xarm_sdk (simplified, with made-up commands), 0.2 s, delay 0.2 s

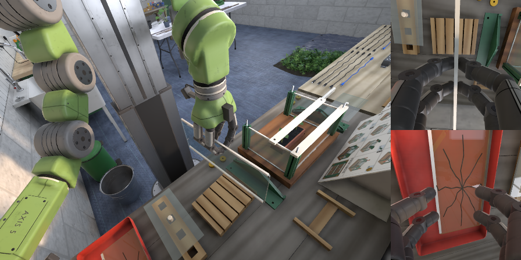R 430 -422 108, 0 29 -96, -2 96 29, 49, tips 18 -33 147, 18 32 147, -18 32 146, -18 -32 147. L 434 -9 327, 0 0 -100, -8 100 0, 0, tips 18 6 146, 18 -7 146, -18 -7 146, -18 7 145. Base. Camera 672 -190 661, -65 35 -68, 60 78 -17
right.set_servo_cartesian([429.8, -421.5, 107.7, 163.1, 0.4, -179.2])
right.set_gripper_position(329)
right.move_thumb(18.4, -32.6, 146.6)
right.move_index(18.4, 32.3, 146.5)
right.move_middle(-18.4, 32.0, 146.4)
right.move_ring(-18.4, -32.1, 146.7)
left.set_servo_cartesian([434.3, -9.4, 326.9, 179.7, -0.2, -175.7])
left.set_gripper_position(0)
left.move_thumb(18.2, 6.5, 145.7)
left.move_index(18.4, -6.7, 146.0)
left.move_middle(-18.4, -6.6, 145.7)
left.move_ring(-18.4, 6.7, 145.4)
base.move(0.0, 0.0, 0.0)

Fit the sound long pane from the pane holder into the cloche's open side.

right.set_servo_cartesian([428.6, -416.8, 110.5, 163.3, 0.5, -179.1])
right.set_gripper_position(330)
right.move_thumb(18.4, -32.2, 147.0)
right.move_index(18.4, 32.2, 146.6)
right.move_middle(-18.4, 32.4, 146.5)
right.move_ring(-18.4, -32.5, 146.7)
left.set_servo_cartesian([433.5, -4.1, 328.0, 180.0, -0.1, -175.6])
left.move_thumb(18.2, -18.3, 129.7)
left.move_index(18.4, 29.3, 120.1)
left.move_middle(-18.4, 28.7, 120.5)
left.move_ring(-18.4, -27.2, 121.5)
base.move(-15.8, 67.9, 0.1)
